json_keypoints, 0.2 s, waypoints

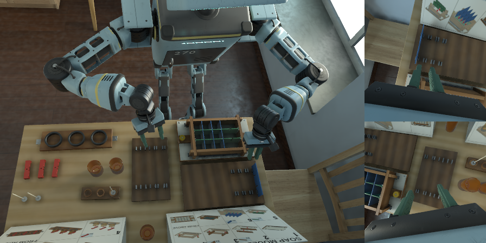R 462 -235 961, 40 15 -91, 35 -94 0, 60. L 575 167 920, 40 -3 -92, -9 -100 0, 20. Base. Camera 861 -299 1914, -43 18 -88, 18 98 11
{"right": {"points": [415.0, -252.6, 1069.7, 448.5, -196.9, 961.1, 476.3, -272.3, 960.8]}, "left": {"points": [526.7, 171.2, 1029.5, 573.1, 146.9, 919.6, 576.6, 187.2, 919.7]}, "base": [0.0, 0.0, 0.000]}

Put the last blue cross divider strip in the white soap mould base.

{"right": {"points": [414.9, -252.7, 1069.9, 448.5, -196.9, 961.3, 476.3, -272.4, 961.0]}, "left": {"points": [571.6, 190.7, 1016.2, 618.6, 166.5, 906.6, 622.2, 206.8, 906.7]}, "base": [0.0, -0.1, 0.000]}
